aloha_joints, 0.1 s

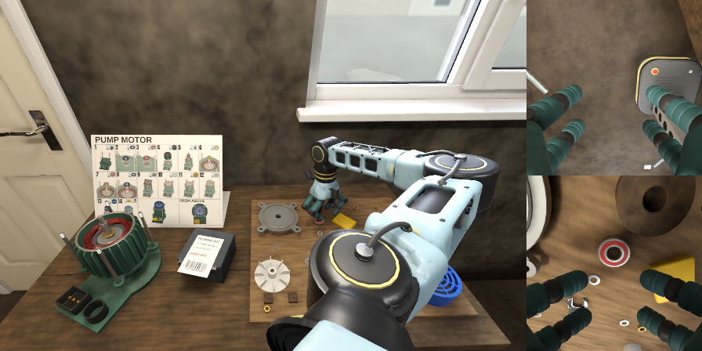R joints 86 120 -100 92 92 -85 96, 174 -634 55, -14 8 -99, -57 -82 1, 39, tips 19 -27 112, 19 27 112, -19 27 112, -19 -27 112. L joints 125 101 -98 128 -78 115 -60, 303 399 242, 0 0 -100, 0 -100 0, 56, tips 19 36 131, 19 -36 131, -19 -37 131, -19 36 131. Torso joints 616. Base. Head -62 34. Camera 93 -79 574, 39 -73 -57, -88 -47 0
[2.188, 1.768, -1.703, 2.228, -1.360, 2.010, -1.052, 0.50, 0.019, 0.036, 0.131, 0.019, -0.036, 0.131, -0.019, -0.037, 0.131, -0.019, 0.036, 0.131, 1.493, 2.091, -1.754, 1.604, 1.610, -1.481, 1.681, 0.35, 0.019, -0.027, 0.112, 0.019, 0.027, 0.112, -0.019, 0.027, 0.112, -0.019, -0.027, 0.112, 0.616, 0.000, 0.000, 0.000, -1.076, 0.602]

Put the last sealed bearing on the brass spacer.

[2.188, 1.768, -1.703, 2.228, -1.360, 2.010, -1.052, 0.50, 0.019, 0.036, 0.131, 0.019, -0.037, 0.131, -0.019, -0.037, 0.131, -0.019, 0.036, 0.131, 1.508, 2.160, -1.795, 1.684, 1.586, -1.350, 1.859, 0.35, 0.019, -0.028, 0.112, 0.019, 0.028, 0.112, -0.019, 0.028, 0.113, -0.019, -0.027, 0.112, 0.616, 0.000, 0.000, 0.000, -1.076, 0.602]
